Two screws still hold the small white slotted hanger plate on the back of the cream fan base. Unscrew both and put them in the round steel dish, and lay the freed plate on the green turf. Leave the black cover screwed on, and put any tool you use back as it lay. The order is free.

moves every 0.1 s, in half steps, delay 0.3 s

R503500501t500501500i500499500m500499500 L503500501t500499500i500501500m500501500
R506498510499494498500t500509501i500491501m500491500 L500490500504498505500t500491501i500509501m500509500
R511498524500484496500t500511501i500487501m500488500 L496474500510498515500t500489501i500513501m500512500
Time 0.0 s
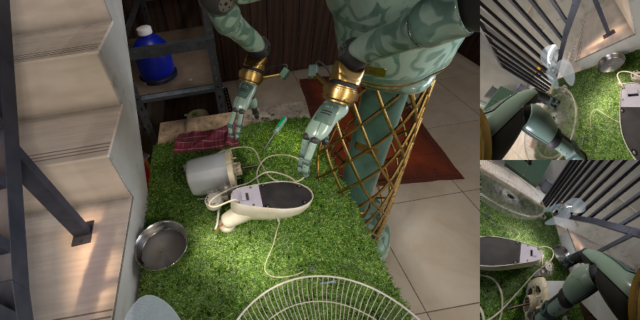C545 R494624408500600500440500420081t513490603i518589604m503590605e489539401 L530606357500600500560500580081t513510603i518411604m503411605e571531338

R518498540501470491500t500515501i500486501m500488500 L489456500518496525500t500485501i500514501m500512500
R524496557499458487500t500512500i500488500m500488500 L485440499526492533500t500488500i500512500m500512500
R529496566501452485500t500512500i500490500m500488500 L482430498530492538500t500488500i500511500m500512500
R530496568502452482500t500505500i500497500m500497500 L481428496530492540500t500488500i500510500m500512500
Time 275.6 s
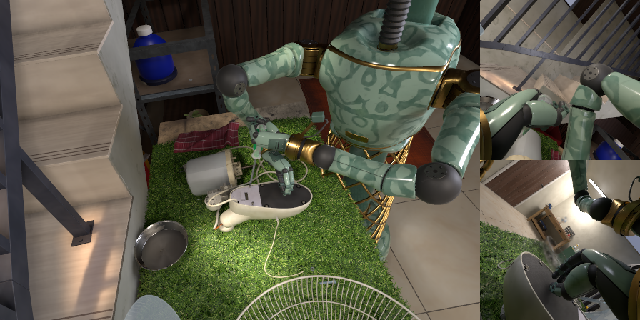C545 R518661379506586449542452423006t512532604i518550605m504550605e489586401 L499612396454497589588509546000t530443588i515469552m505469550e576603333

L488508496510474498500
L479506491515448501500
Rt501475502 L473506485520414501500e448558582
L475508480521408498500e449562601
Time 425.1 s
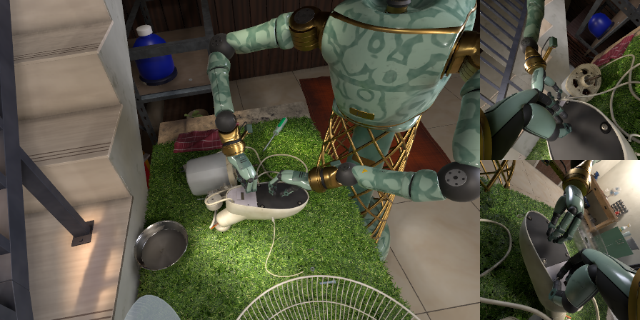C545 R491660382484599498554507416000t515531590i516546591m506537560e482585446 L514660377456589507586545475009t513471604i517450605m503450605e591608336

Rt500502499i500497499
Rm500500497
hold
hold
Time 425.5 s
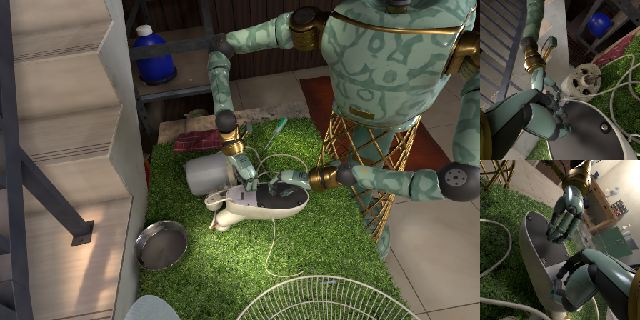C545 R491660382484599497554507416000t515532589i516546591m506537557e482585446 L514660377456589507586545475009t513471604i517450605m503450605e591608336

R501504502m500500501
hold
R501506502503488501500m500500502 Lt499510502
R501506502505472502500m500500502
R503506501507458502500
R503504501509448501500
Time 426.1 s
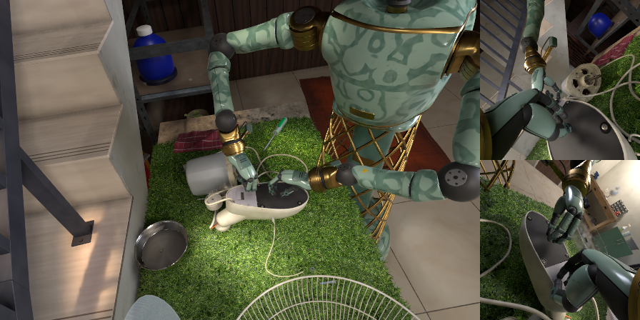C545 R491660382484599498557507418000t514532589i516546591m506537556e481585445 L514660377456589507586545475009t513471604i517450605m503450605e591608336

R502504499511440500500
R502506499511434500500
R502504499511432500500e503516452
R503502501511432502500
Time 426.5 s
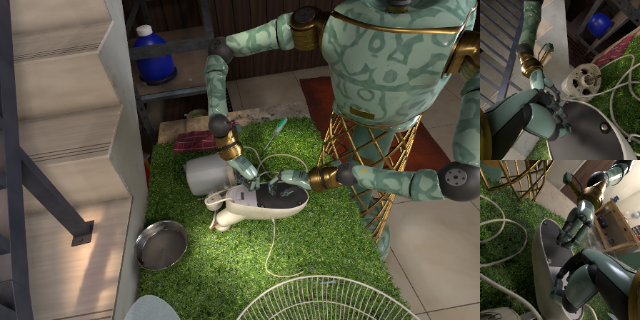C545 R491660382484599498583513446000t514532589i516546591m506537557e481586439 L514660377456589507586545475009t513471604i517450605m503450605e591608336

R503502501511434502500t501504499i501495497
R502500499510434503500t500505499m500500499 L500510500
R504500499509434501500t500506498i501495497
R504500499511438500500i501494497m500500498 Lt500510502
